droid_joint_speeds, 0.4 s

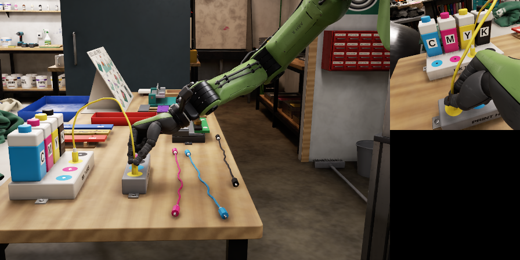R joints -16 48 101 -44 115, 480 -458 74, 63 20 -75, 34 -94 3, 0, tips 19 37 126, 17 53 126, 6 45 62, -10 43 56. Torso joints 815. Base. Camera 1042 336 388, -67 -70 -24, -72 69 1

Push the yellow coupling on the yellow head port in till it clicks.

[-0.27, 0.34, 0.37, -0.34, 0.52, 0.98, -0.003, -0.064, 0.013, -0.009, 0.066, 0.016, 0.000, -0.004, 0.019, 0.000, -0.006, 0.018, 0.001, 0.000, 0.000, 0.000]
